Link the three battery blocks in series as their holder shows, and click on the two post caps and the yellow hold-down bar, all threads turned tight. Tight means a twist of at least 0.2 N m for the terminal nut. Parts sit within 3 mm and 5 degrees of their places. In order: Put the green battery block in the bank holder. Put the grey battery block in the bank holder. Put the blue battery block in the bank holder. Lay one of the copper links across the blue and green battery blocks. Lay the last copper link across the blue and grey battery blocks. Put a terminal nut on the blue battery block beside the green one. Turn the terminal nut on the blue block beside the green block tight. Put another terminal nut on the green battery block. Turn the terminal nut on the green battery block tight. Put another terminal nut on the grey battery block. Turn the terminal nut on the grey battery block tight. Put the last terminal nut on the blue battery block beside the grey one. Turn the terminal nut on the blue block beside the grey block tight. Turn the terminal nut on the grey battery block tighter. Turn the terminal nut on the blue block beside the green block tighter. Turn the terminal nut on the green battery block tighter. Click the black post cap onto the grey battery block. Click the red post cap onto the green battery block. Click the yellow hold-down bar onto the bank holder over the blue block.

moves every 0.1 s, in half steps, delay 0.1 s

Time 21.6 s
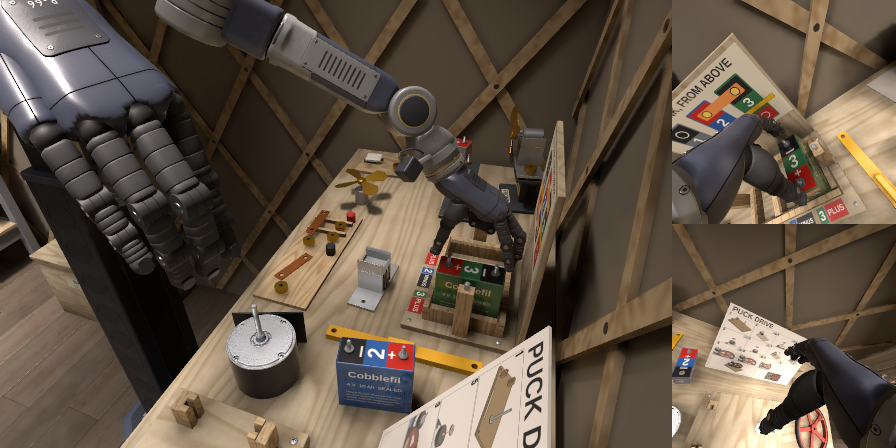C535 R471538311501600501578500438096t515488623i521606624m504606625r487607622l472604602e385525302 L548607382499600495407501537096t515511623i523396625m506395626r490460561l478460555e459517402

Lr500500502l500500502
Lr500500502
Lr500500502l501500502
L497500503r500500502
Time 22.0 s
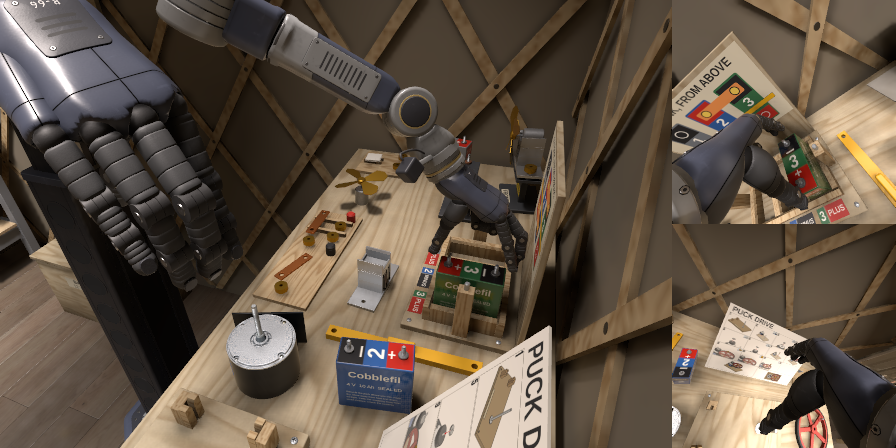C535 R471538311501600500578499438096t515488623i521606624m504606625r487607622l472604602e385525302 L548607382499600495407501537096t515512623i523395624m506394625r490460563l478460557e459517402

Lr500500502l500500502
Lr500500502
hold
hold
Ll501501501
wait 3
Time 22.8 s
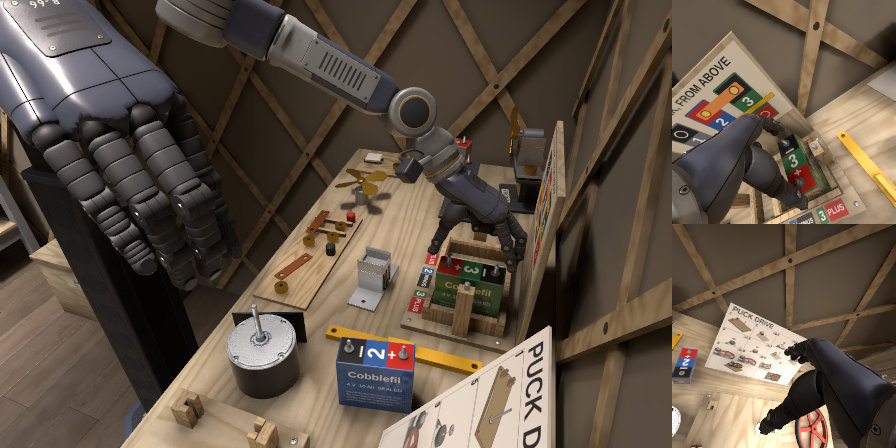C535 R471538311501600500578500438096t515488623i521606624m504606625r487607622l472604602e385525302 L548608382499600495407501537096t515512623i523395624m506394625r490460566l479461560e459517401

Li498499500m500509500
Li496499500m499539491
Li493500500m499557468
Li494500500m501547452
Lm501522461
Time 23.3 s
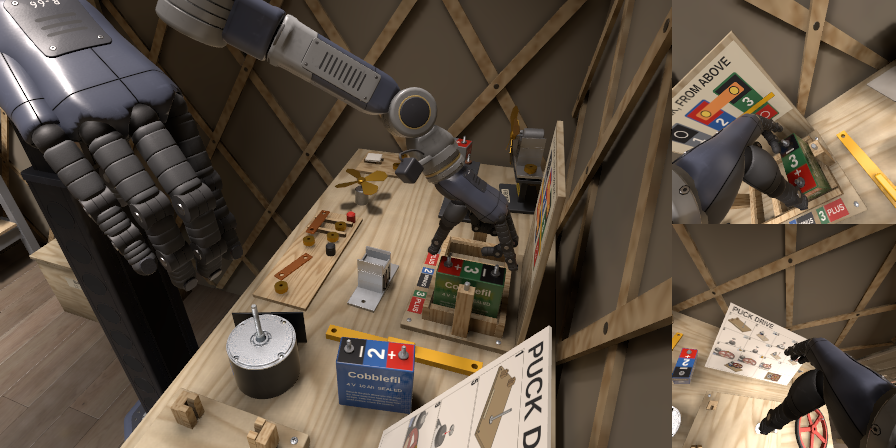C535 R471538311501600500578500438096t515488623i521606624m504606625r487607622l472604602e385525302 L548608382499600495407501537074t515512623i517394624m505452594r490460566l479461560e459517401

Lm501505485
Lm500500494
Lm500500497
hold
